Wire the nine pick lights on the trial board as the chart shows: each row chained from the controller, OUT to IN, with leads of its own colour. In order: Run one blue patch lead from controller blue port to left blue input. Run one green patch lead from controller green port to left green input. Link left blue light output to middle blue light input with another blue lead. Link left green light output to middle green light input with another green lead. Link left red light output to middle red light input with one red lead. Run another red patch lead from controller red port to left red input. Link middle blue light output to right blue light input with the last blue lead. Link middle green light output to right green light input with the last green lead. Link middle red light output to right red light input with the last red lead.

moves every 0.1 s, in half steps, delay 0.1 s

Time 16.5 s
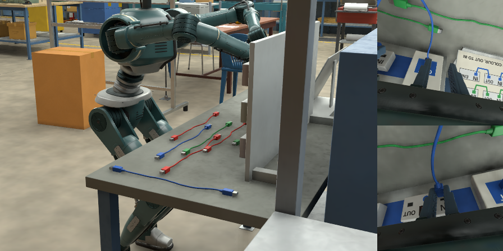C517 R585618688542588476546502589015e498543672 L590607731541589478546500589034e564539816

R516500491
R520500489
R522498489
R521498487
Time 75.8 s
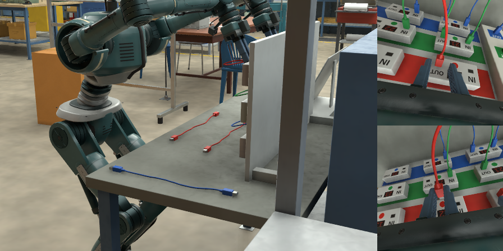C517 R551566646541588478546501589015e464524620 L575560674540589477548501588034e531525757

R541500514 L466470584
R538500508 L463476576
R526502505 L476486545
L491496516
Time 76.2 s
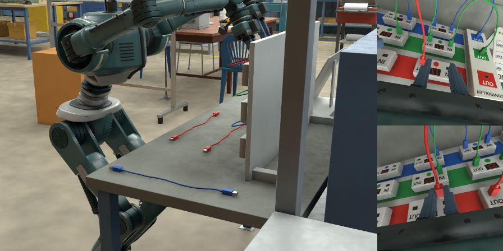C517 R558566649541588478546501589015e469526627 L568555689542588477547501588034e530523773

hold
hold
hold
R510498494500500502500
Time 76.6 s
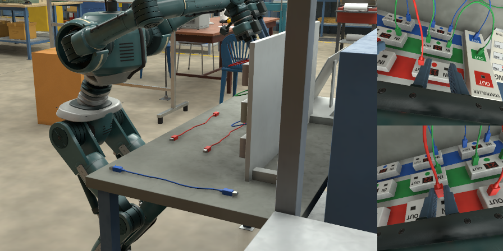C517 R558566649541588478546501589015e469526627 L568555689541588478547500588034e530523773

R519498487500500504500
R521500487
R518500489
R516500491
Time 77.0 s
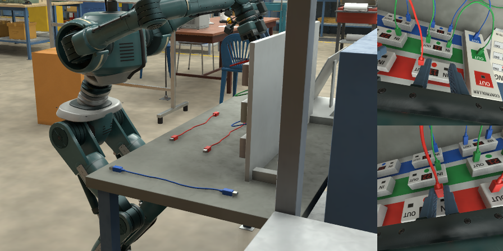C517 R562566647540589478546502589015e471527629 L568555689541588478547500588034e530523773

R518500491
R520500489
R522500489
R523500487
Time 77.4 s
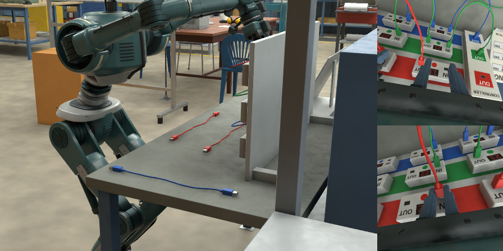C517 R566566645539590478546502589015e474529633 L568555689541588478547500588034e530523773

R523500487
R521500487
R514500491
R506500496
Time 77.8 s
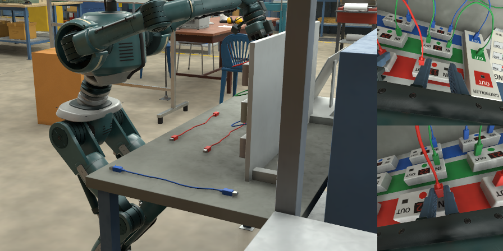C517 R567566644538590478546502589015e475530636 L568555689542588478547500588034e530523773

R498500500
hold
R498500500
hold
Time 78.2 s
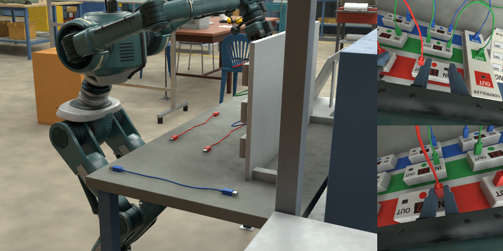C517 R567566644540589478546501589015e474529633 L568555688541588478547500588034e530523773

hold
R498500500500500500519
hold
hold
hold
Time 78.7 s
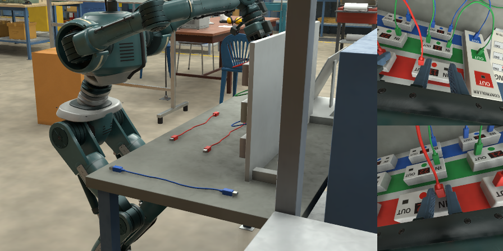C517 R566566644540589478546501589031e474529633 L568555688541588478547500588034e530523773

hold
hold
R490486502500502500500 L494512506500492500500
R472462507500504500500 L483534517500482500500
